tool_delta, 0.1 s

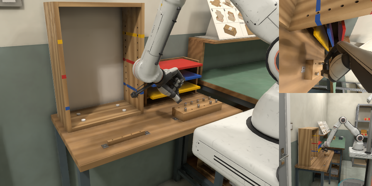R 187 393 993, 68 72 12, 2 -17 98, 0, tips 24 52 155, 26 78 157, 9 62 96, -14 59 85, -30 57 77. Base. Camera 480, 0 35 94, 100 0 0

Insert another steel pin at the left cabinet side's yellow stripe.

R495505504497490486500t500502499i500497498m500500500r500501499l501500500 B500500500
